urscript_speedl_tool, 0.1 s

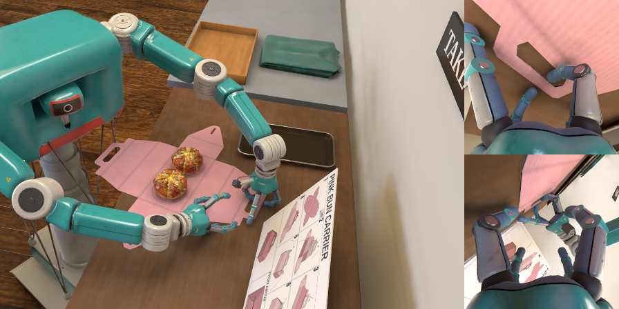R 40 911 799, 73 29 62, 23 -96 18, 92, tips 0 -53 123, 53 0 123, 0 53 123, -53 0 123. L 160 977 901, 0 100 -1, -93 0 38, 26, tips 0 20 110, 96 0 109, 0 -20 110, -95 0 110. Base. Camera 975, 5 66 75, 100 -8 0

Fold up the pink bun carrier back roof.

speedl(in_tool([0.000, 0.000, 0.000, 0.00, 0.00, 0.00]), a=5) # right
rq_move(69) # right
set_thumb([0.000, 0.000, 0.000]) # right
set_index([0.000, 0.000, 0.000]) # right
set_middle([0.000, 0.000, 0.000]) # right
set_ring([0.000, 0.000, 0.000]) # right
speedl(in_tool([0.000, 0.000, 0.000, 0.00, 0.00, 0.00]), a=5) # left
rq_move(212) # left
set_thumb([0.000, -0.044, 0.001]) # left
set_index([0.000, 0.000, 0.000]) # left
set_middle([0.000, 0.048, 0.004]) # left
set_ring([0.000, 0.000, 0.000]) # left
set_base([0.000, 0.000, 0.00])
